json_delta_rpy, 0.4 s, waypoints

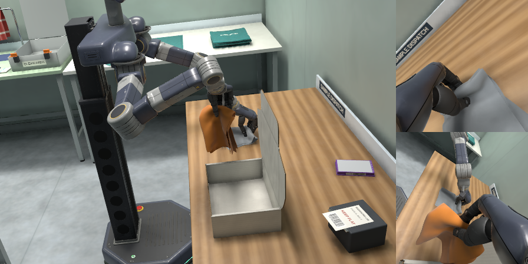R 382 -370 260, 3 9 -100, 26 96 9, 0, tips 17 35 125, 21 51 126, 8 49 126, -13 47 121, -28 49 110. L 522 -119 18, 0 0 -100, -100 1 0, 2, tips 15 -34 124, 20 -51 125, 4 -51 126, -13 -48 122, -28 -49 109. Base. Camera 312 -1643 860, 0 88 -47, 99 -5 -10

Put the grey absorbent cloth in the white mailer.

{"right": {"position": {"x": 0.8, "y": -0.1, "z": -0.3}, "thumb": {"thumb_x": 2.7, "thumb_y": 37.5, "thumb_z": -18.3}, "index": {"index_x": -2.8, "index_y": -22.4, "index_z": -11.1}, "middle": {"middle_x": -3.2, "middle_y": -11.0, "middle_z": -6.2}, "ring": {"ring_x": 0.1, "ring_y": 0.1, "ring_z": 0.3}, "little": {"little_x": 0.2, "little_y": 0.4, "little_z": 0.0}}, "left": {"position": {"x": -17.4, "y": 1.7, "z": 76.8}, "rotation": {"roll": 0.0, "pitch": 0.0, "yaw": -0.2}, "grip": 0.00, "thumb": {"thumb_x": 5.2, "thumb_y": -35.9, "thumb_z": -17.4}, "index": {"index_x": -0.7, "index_y": 18.9, "index_z": -9.0}, "middle": {"middle_x": 0.9, "middle_y": 9.7, "middle_z": -5.4}, "ring": {"ring_x": 0.3, "ring_y": 1.2, "ring_z": -0.5}, "little": {"little_x": 0.3, "little_y": -0.8, "little_z": 0.0}}, "base": {"forward": -0.2, "left": 0.2, "turn_left": 0.0}}
